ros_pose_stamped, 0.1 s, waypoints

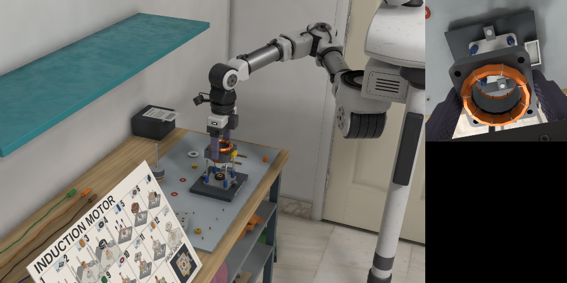R 620 10 956, 1 1 -100, -1 -100 -1, 76. Base. Camera 102 1380 1733, 33 -83 -46, -93 -38 2
pose: {position: {x: 0.6202, y: 0.0099, z: 0.9557}, orientation: {x: -1.000, y: 0.006, z: -0.003, w: 0.004}}
gripper: {position: 0.0758}
base: {forward: 0.0000, left: 0.0000, turn_left: 0.000}

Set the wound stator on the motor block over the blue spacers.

pose: {position: {x: 0.6198, y: 0.0095, z: 0.9461}, orientation: {x: -1.000, y: 0.009, z: -0.003, w: 0.004}}
gripper: {position: 0.0640}
base: {forward: 0.0001, left: 0.0000, turn_left: 0.000}
